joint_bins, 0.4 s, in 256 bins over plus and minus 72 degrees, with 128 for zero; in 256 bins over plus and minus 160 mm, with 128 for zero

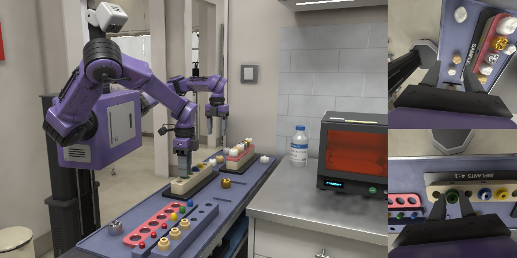R joints 138 22 50 118 -35 -69 90, 393 -65 77, 0 0 -100, 2 100 0, 33. L joints 131 70 61 119 -37 -113 -18, 428 289 138, 0 0 -100, 98 -18 0, 55. Torso joints 748. Base. Camera 716 -1052 445, -28 94 -21, 96 28 -1

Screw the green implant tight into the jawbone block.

112 138 143 128 118 112 60 89 128 128 128 128 128 128 128 149 129 128 128 128
